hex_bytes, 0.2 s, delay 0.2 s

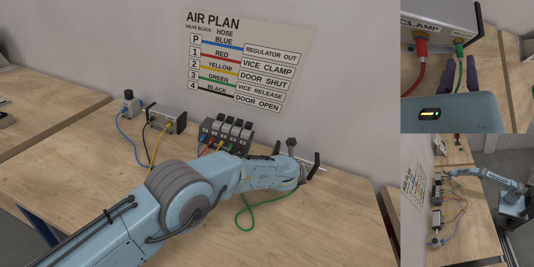R 391 486 470, 73 46 51, 65 -71 -29, 22. Base. Camera 571, 5 60 79, 100 -8 0

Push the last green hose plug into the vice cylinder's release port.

8128187388387E482A232800800800
